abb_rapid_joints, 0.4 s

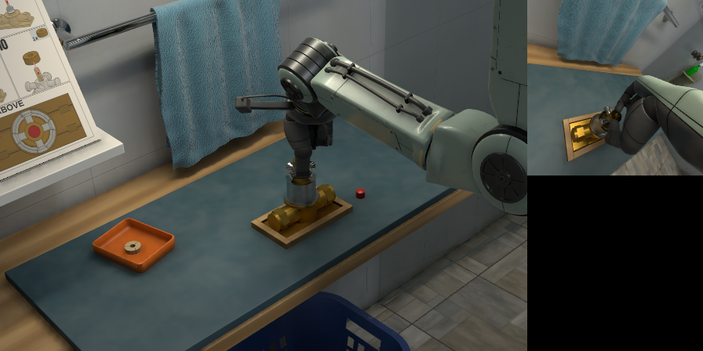R joints 19 -10 107 -27 -71 49, 442 -202 122, 1 0 -100, 43 -90 0, 8, tips 22 36 128, 24 74 130, 8 53 77, -13 51 68. Torso joints 786. Camera -98 792 814, 45 -72 -53, -87 -50 -6
MoveAbsJ [18.8,-10.4,107.0,-27.1,-70.7,48.9], vmax, fine, tool0;
g_MoveTo 8.3;
Set_thumb [21.7,36.4,128.2];
Set_index [23.7,74.3,130.2];
Set_middle [8.1,53.2,76.6];
Set_ring [-13.4,50.7,67.8];
Set_torso [786.2];

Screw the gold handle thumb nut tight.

MoveAbsJ [12.2,-2.4,99.4,-36.5,-91.9,81.2], vmax, fine, tool0;
g_MoveTo 0.0;
Set_thumb [23.6,46.2,124.2];
Set_index [25.3,64.0,125.5];
Set_middle [8.1,53.3,76.6];
Set_ring [-13.4,50.8,67.7];
